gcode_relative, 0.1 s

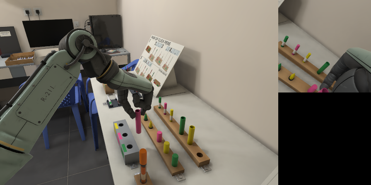R 393 432 150, 8 3 -100, 92 39 8, 4, tips 20 39 148, 21 71 150, 8 54 76, -14 51 68. Camera 435 -18 450, -7 89 -45, 100 7 -2

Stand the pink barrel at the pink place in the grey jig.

G91 G1 X-12.7 Y3.2 Z-3.1 A0.0 B0.0 C0.0 S0.0
